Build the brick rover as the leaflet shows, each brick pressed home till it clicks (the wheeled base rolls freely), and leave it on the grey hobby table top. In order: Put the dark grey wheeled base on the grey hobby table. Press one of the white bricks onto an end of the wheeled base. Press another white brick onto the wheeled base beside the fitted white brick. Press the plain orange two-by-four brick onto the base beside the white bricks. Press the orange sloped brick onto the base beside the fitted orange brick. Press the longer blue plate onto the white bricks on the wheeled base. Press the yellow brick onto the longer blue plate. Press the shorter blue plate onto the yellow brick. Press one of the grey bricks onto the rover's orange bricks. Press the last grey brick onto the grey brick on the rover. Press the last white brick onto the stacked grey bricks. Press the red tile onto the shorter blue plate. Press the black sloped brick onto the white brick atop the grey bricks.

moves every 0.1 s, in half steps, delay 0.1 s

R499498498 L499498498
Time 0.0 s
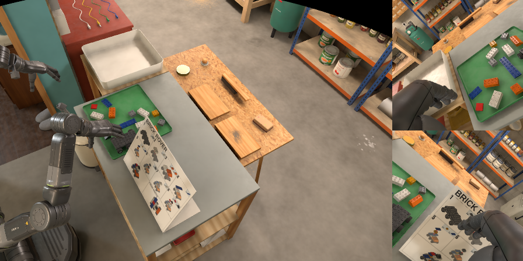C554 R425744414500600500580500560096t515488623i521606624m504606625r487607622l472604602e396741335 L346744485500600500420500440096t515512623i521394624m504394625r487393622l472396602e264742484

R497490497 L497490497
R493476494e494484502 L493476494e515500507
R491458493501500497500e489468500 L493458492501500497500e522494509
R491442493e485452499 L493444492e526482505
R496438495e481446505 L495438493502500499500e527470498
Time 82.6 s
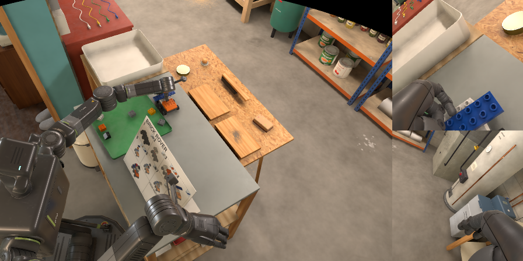C554 R518711314500600500600500503096t515488623i521606624m504606625r487607622l472604602e441707275 L473810533504600500551498414022t516479607i517429607m506455563r490458556l478458551e410760481

L499498498t498506500i499493500m500501507l501501503
L499496498t499503499i500499500m500500505r500500503l501502504
L499480496501500502500i500502500m500500504r500500502l501501503
L500462496500500504500i500503500r500500502
L502448495500500506500t501498499r500500502l500500502
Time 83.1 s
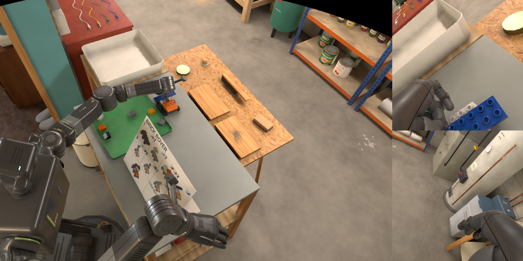C554 R518711314500600500600500503096t515488623i521606624m504606625r487607622l472604602e441707275 L473808533504600500551498414032t515486607i516422607m506457573r490460563l479461557e410759480

L502446493500500506500r500500502
L498462494t501498499i500501500r500500502l500500501
Ll500500501
hold
hold
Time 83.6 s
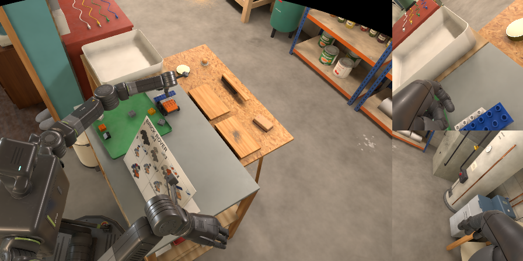C554 R518711314500600500600500503096t515488623i521606624m504606625r487607622l472604602e441707275 L473800532500600500551500414028t516483606i516423607m506457574r490460566l479461559e413757479

hold
Lt504498501i500497502m500500501
Lt526485504i500481507m499497518r500501505l500500502
Lt546465497i502461506m497472545r498491535l500500514
Lt548446483i508444492m497420545r493449554l492477541
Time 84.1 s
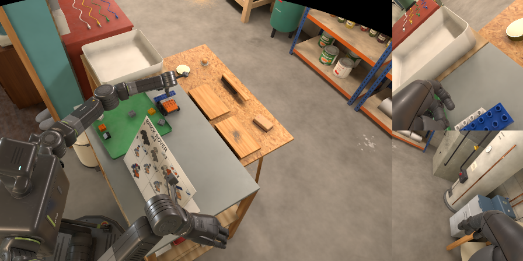C554 R518711314500600500600500503096t515488623i521606624m504606625r487607622l472604602e441707275 L473800532500600500551500414027t531476610i516413613m506457584r490461569l479462560e412757479

Lt527437469i508455485m499400515r493405532l481435537
Lt498444468i508475486m501417483r494405497l479423514
Lt486465479i505491492r498441477l486440489
Lt488486493i501501501m500489490r500483488l497479489
Lt495504505i494522518m499517512r500504503l500495496
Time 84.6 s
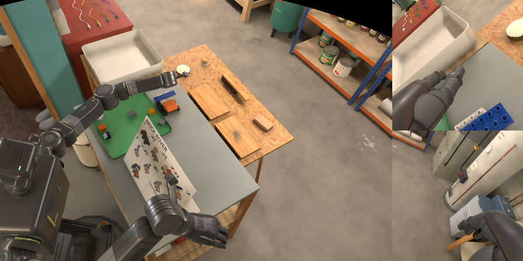C554 R518711314500600500600500503096t515488623i521606624m504606625r487607622l472604602e441707274 L473800533500600500551500414030t560399575i526359600m504349604r482357600l459383591e412757479

Lt493521512i491554529m499572519r502544521l502516509
Lt482535512i492580522m501601487r505587503l511556508
Lt470545502i497567509m503584457r507589466l518575480
Lt472536494m502539453r506558449l515558463
Lt480524493r503518463l510523464
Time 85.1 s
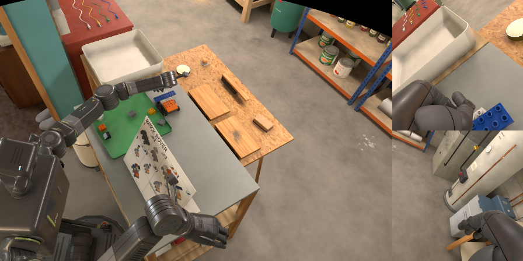C554 R518711314500600500600500503096t515488623i521606624m504606625r487607622l472604602e441707274 L473800533500600500551500414000t532444585i517444627m506456582r490458582l474459579e412757479

Lt490512498i500503499m500501492l504503484
Lt496504498i500502499r500500494l501501494
L502500495t498502499i500505498m500500499l500500495
L510508486
L513514482t499501499i500504499
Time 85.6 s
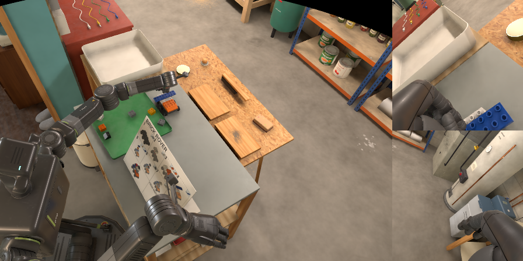C554 R518711314500600500600500503096t515488623i521606624m504606625r487607622l472604602e441707274 L473800532500600500551500414000t522455581i517449625m506457574r490460567l478462561e413757479

L508516486i501503499
L502518493i501503499
L497524497500500500500i500502500
L497530499i500499501
L497534499i499497502
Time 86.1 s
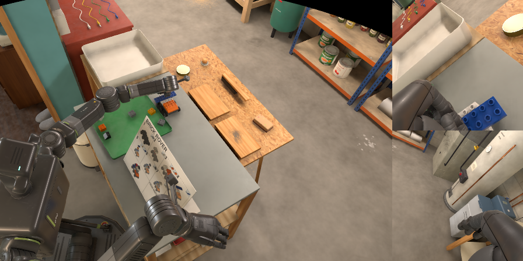C554 R518711314500600500600500503096t515488623i521606624m504606625r487607622l472604602e441707275 L475805530501600500551500414000t521456581i518459622m506457575r490460566l478461560e414759478

L500532500
L500530500i498490504
L501522502i497487506
L501510502i496483508e502494499
L501496502i496481509
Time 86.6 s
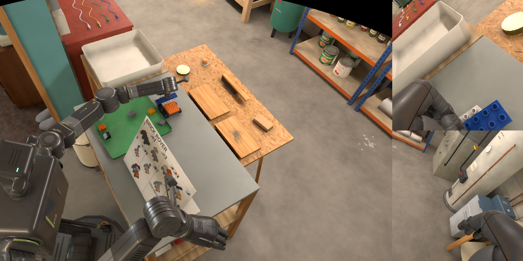C554 R518711314500600501600500503096t515488623i521606624m504606625r487607622l472604602e441707275 L475806530502600500551499414000t521457581i520465619m506456575r490460566l478461560e414759478

L499490503i496482507
L496482501i497482505
L497474499i497484504
L497470499i498489502
L497474497i500502500
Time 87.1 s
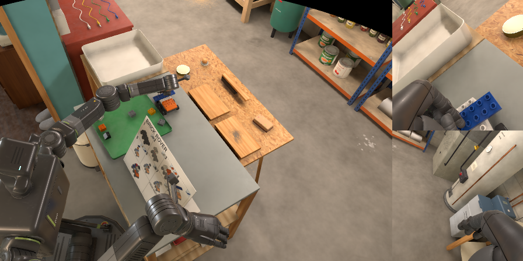C554 R518711315500600500600500503096t515488623i521606624m504606625r487607622l472604602e441707275 L475802530500600500551500414000t521456580i515441627m506456575r490460566l478461560e414757479

L497482497i501510498
Li502511498
Li501507498
Li501503499
hold
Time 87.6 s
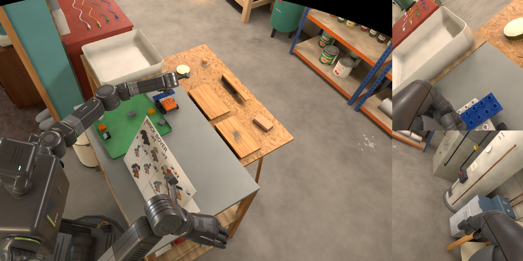C554 R518711314500600500600500503096t515488623i521606624m504606625r487607622l472604602e441707274 L475800530500600500551500414000t521456580i517451625m506456575r490460566l478461560e414756479

L496498500
L487508511
L479518523
L480522520
L490520508
L497524499
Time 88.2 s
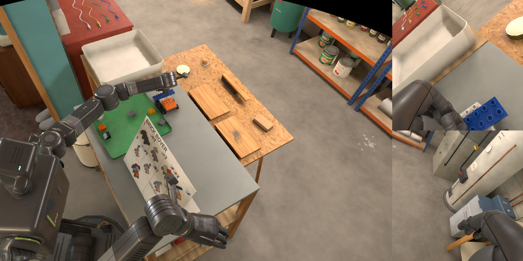C554 R518711314500600500600500503096t515488623i521606624m504606625r487607622l472604602e441707274 L472803534500600500551500414000t521456580i518452625m506456575r490460566l478461560e412758480

L499530498
L499540498i499497501
L500544500
L502538499i497488505
L501532502
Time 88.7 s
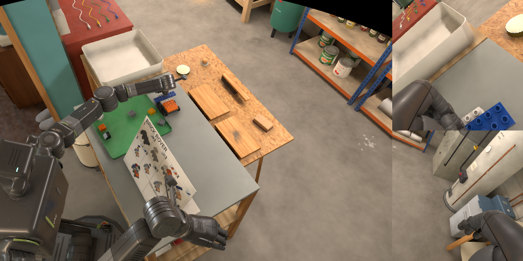C554 R517711313500600501600500503096t515488623i521606624m504606625r487607622l472604602e441707275 L472806534501600501551500414000t521456580i520467617m506456575r490460566l478461560e412759479

L501520502i495478510
L501504502i495478510
L501492502i495476510
L500484500i495475509
L499478498i496479506
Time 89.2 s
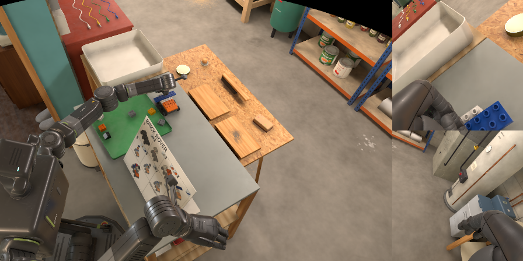C554 R518711314500600500600500503096t515488623i521606624m504606625r487607622l472604602e441707275 L472805534501600500551499414000t521456580i519459621m506456575r490460566l478461560e412759479

L497474497i498488503
L497472497i500500501
L497476497i501509499
Li502511498
L499494496
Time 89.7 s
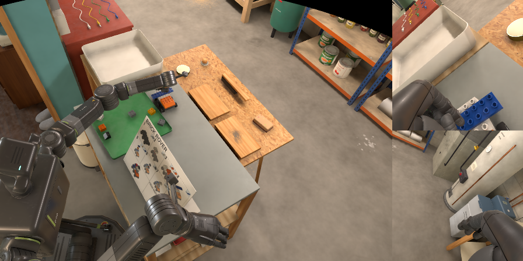C554 R518711314500600500600500503096t515488623i521606624m504606625r487607622l472604602e441707274 L472801534500600500551500414000t521456580i516445626m506456575r490460566l478461560e412757480

Li501505499
hold
hold
Lt500499502i499497501
Lt499502518i499482504m500499511
Lt497519538i500466504m499487533
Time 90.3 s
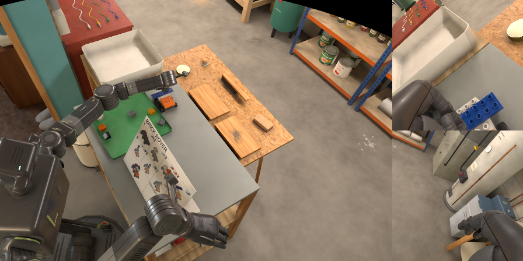C554 R518711314500600500600500503096t515488623i521606624m504606625r487607622l472604602e441707274 L472800534500600500551500414000t521456582i517451625m506456575r490460566l478461560e412757479

Lt495542541i502454500m499459547l501500500
Lt495552525i505462498m500446539
Lt497538507i504475496m501452518
Lt499519498i505484496m502472502
Lt500508498m501487499
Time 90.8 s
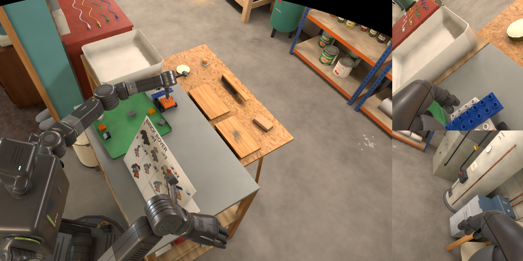C554 R518711314500600500600500503096t515488623i521606624m504606625r487607622l472604602e441707274 L472801534500600500551500414084t515504625i520404627m505406626r490460566l478462560e412757479

hold
Lm500498500
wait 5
L496496495t500498501i500499500m500501500
L483488477500494500500t500488502i500504500m500506500
L469480456500488500500t500483501i500510500m500512500
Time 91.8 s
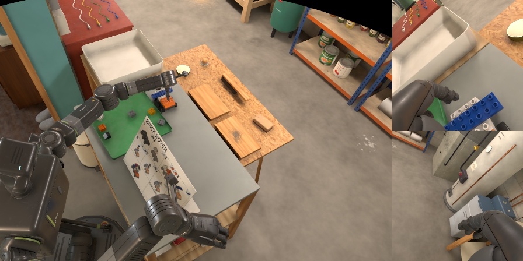C554 R518711314500600500600500503096t515488623i521606624m504606625r487607622l472604602e441707274 L472800534500600500551500414096t515511623i523397625m506394625r490460566l478462560e411757480

L455482438500482500500i501511500m500512500
L451494431500480500500t500490499i501510499m500512500e453500522
L450518429500480500500t500490500i500511500m500512500e454504519
L454538434498480501500i500512500m500512500e461508515
L459550443498480501500t500493500i500506500m500512500
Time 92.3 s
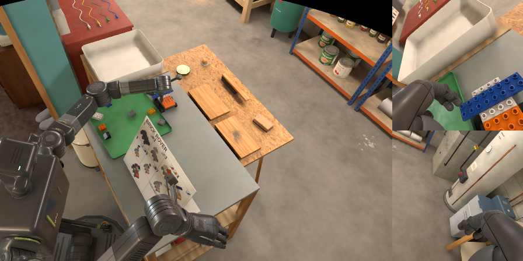C554 R518711314500600500600500503096t515488623i521606624m504606625r487607622l472604602e441707274 L463799521500600501561500421066t515492624i524413625m506411625r490460566l478462560e402757485

L467548452498482501500t500496500i500505500m500505500
L480532469t500497500i500504500m500505500
L490516485t500501500i500501500m500501500
L496504495t500492499i500504499m500505499r500500499l501499499
Lt500499500i500501500m500501500r499500500l500499500
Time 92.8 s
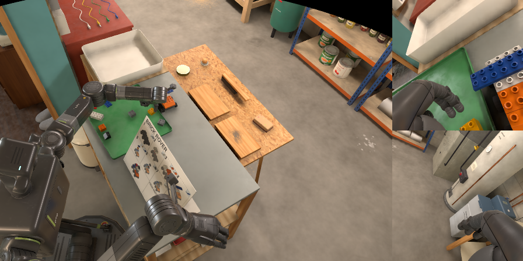C554 R518711314500600500600500503096t515488623i521606624m504606625r487607622l472604602e441707275 L457809512500600500570500428048t515485624i524422625m506422625r490460566l478462560e397759486

Lt500494500i500504500m500503500r500500499
Lt500502501i500499501m500499501r500500501
Li500499500m500499500
L499506498500498500500
L497522499500494500500
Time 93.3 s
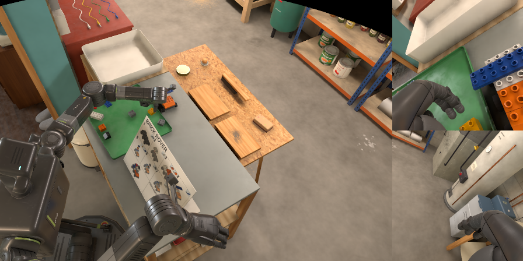C554 R518711314500600500600500503096t515488623i521606624m504606625r487607622l472604602e441707275 L457809512500600500570500428044t515483625i524423626m506424625r490460566l478461560e397759486

L497532499500494500500
L497530499
L499520498
hold
hold
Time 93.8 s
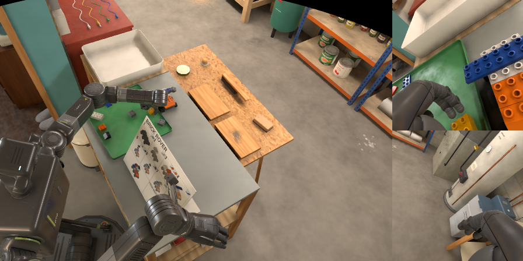C554 R518711314500600500600500503096t515488623i521606624m504606625r487607622l472604602e441707275 L457816512500600500572500430045t515483625i524423625m506423625r490460566l478461560e398761486

hold
Lt500496499i500503500m500502500
Lt500494499i500505500m500505500
Lt500494500
Li500505500m500505500
Lt500497500i500505500m500505500
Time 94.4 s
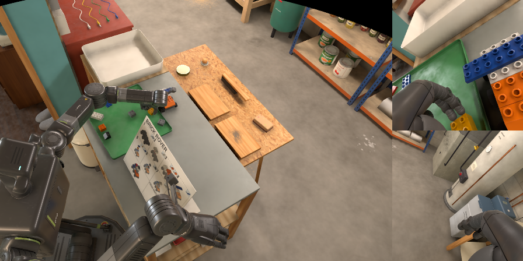C554 R518711314500600500600500503096t515488623i521606624m504606625r487607622l472604602e441707275 L457816512500600500572500430034t516477624i524428625m506428625r490460566l478461560e398761486

Lt499496500i500505500m500505500
Lt499496500i500505500m500505500
Lt499500500i500501500m501500500
Lt502483495i499507498m500507497r500500498l501500499
Lt504467487i498515495m499515493r500500497l501500497
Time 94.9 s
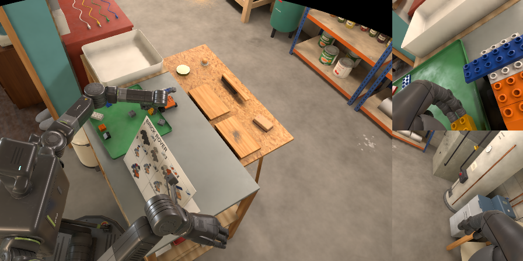C554 R518711314500600500600500503096t515488623i521606624m504606625r487607622l472604602e441707275 L457816512500600500572500430028t515475624i524433625m507432625r490460566l478461560e398761486

L499494498t506456479i497522492m498521490
L499478498t505459480r500500497
L500456500t505459480i497524491m499522490r500500497l501500498
L503430509500504500500t505459480l501499498e507470502
L512414526500508500500r500500497l501500498e513456500
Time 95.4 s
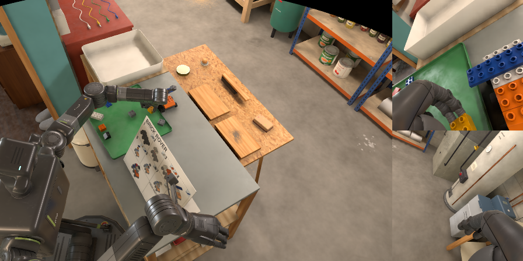C554 R518711314500600500600500503096t515488623i521606624m504606625r487607622l472604602e441707275 L457811512500600500572500430025t515473624i523433625m505433625r490460562l479460556e398761486

L528422558500516500500r500500497l500500498e525460493
L542442585502524499500e542472487
L550462599502528499500m501521491r500499497l500500498
L546472596502528499500
L535484577502522499500
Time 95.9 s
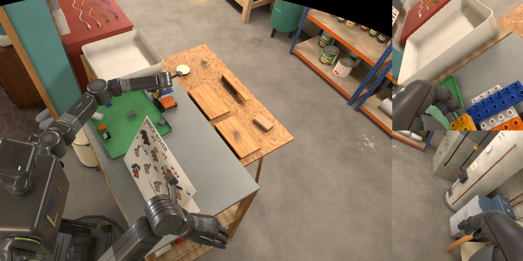C554 R518711314500600500600500503096t515488623i521606624m504606625r487607622l472604602e441707275 L466797529500600499560500420025t515473624i523433625m506433625r490460558l479460553e405753484

L524492553502516499500r500499499l500499499
L512498526
L505500509
Lm498522490r499499499l500499499
hold
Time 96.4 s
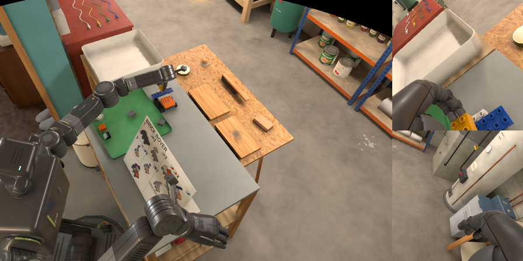C554 R518711314500600500600500503096t515488623i521606624m504606625r487607622l472604602e441707274 L470796538500600500552500415025t515473624i524433625m507433625r490459557l478459552e413752479

hold
L497498497
hold
hold
L497510497502498499500
L497522497504498500500
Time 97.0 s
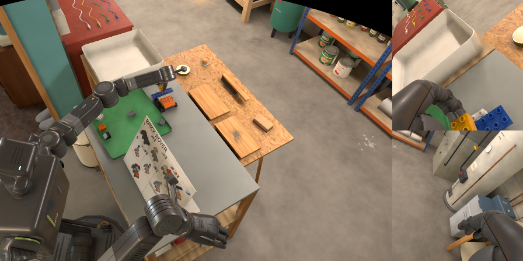C554 R518711314500600500600500503096t515488623i521606624m504606625r487607622l472604602e441707275 L470797538500600500552500415025t515473624i524433625m507433625r490458556l478458551e413752479

L497526497
L497518497
L497508499
L497502499
L497500499
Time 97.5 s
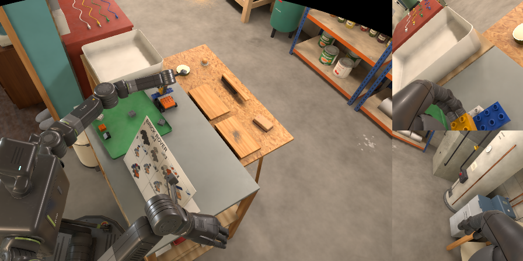C554 R518711314500600500600500503096t515488623i521606624m504606625r487607622l472604602e441707275 L470802538500600502553502415025t515473624i524433625m507433625r490458556l478458551e413754480

L499502496
hold
hold
L497502499
hold
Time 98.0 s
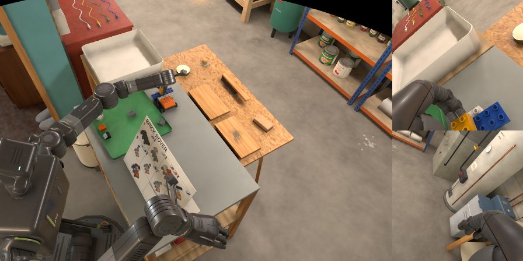C554 R518711314500600500600500503096t515488623i521606624m504606625r487607622l472604602e441707275 L470802538500600502553502415025t515473624i524433625m507433625r490458556l478458551e413754480

hold
L497502497500500500500
hold
L497498497
L497492499
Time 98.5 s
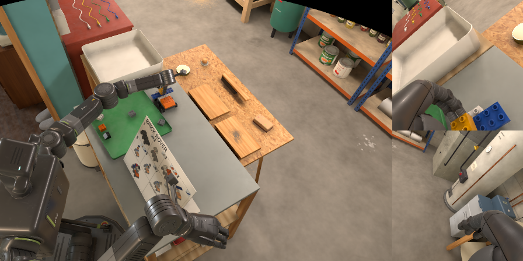C554 R518711314500600500600500503096t515488623i521606624m504606625r487607622l472604602e441707275 L470802538500600502553501415025t515473624i524433625m507433625r490458556l478458551e412754480

L497490499
L499486496503498501500
L498490494
L498496494
L497502497
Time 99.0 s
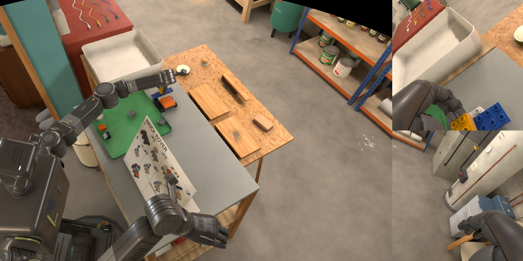C554 R518711314500600500600500503096t515488623i521606624m504606625r487607622l472604602e441707274 L470801538500600503554502416025t515473624i524433625m507433625r490458556l478458551e413754480

L497502499
L497502499
L499502498
hold
hold
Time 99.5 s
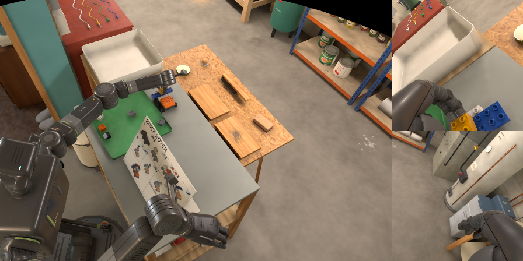C554 R518711314500600500600500503096t515488623i521606624m504606625r487607622l472604602e441707275 L470802538499600503554502416025t515473624i524433625m507433625r490458556l478458551e413754479

hold
hold
L497504497
L497510497
L497518499
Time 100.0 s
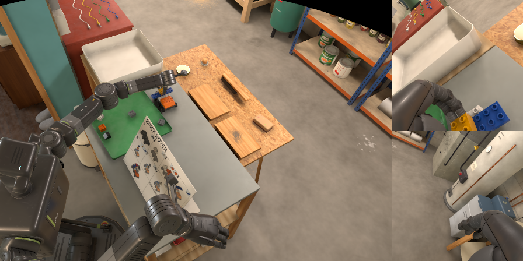C554 R518711314500600500600500503096t515488623i521606624m504606625r487607622l472604602e441707275 L470802538500600503554502416025t515473624i524433625m507433625r490458556l478458551e413755480

L497526499
L497528499500500500500t506459480r500499500
L497534499t505458480i497523492
hold
hold
